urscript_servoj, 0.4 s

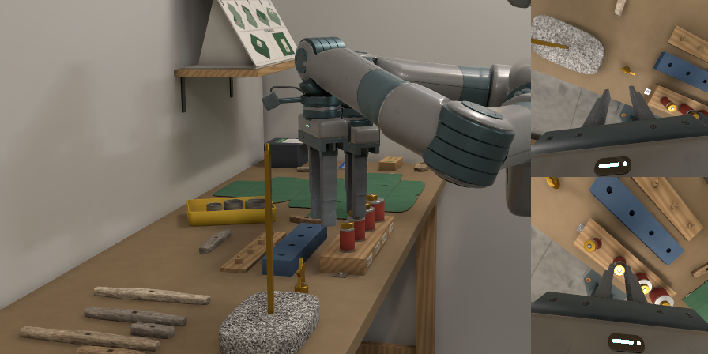R joints 98 -11 -85 98 98 -93 -104, 405 203 894, 0 0 -100, 54 -84 0, 24. L joints 111 83 -89 125 -75 106 -104, 405 462 942, 0 0 -100, 52 -85 0, 45. Torso joints 557. Base. Camera 47 1859 1290, 31 -93 -19, -95 -31 -2
servoj([1.7079, -0.1859, -1.4750, 1.7040, 1.7134, -1.6208, -1.8157]) # right
rq_move(206) # right
servoj([1.9290, 1.4460, -1.5510, 2.1823, -1.3149, 1.8508, -1.8171]) # left
rq_move(164) # left
set_torso([0.557])
set_base([0.000, 0.000, 0.0000])

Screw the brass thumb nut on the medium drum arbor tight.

servoj([1.7561, -0.1803, -1.5250, 1.7095, 1.7487, -1.5546, -0.7549]) # right
rq_move(254) # right
servoj([1.9272, 1.4463, -1.5525, 2.1830, -1.3169, 1.8484, -1.8175]) # left
set_torso([0.558])
set_base([0.000, 0.000, -0.0002])
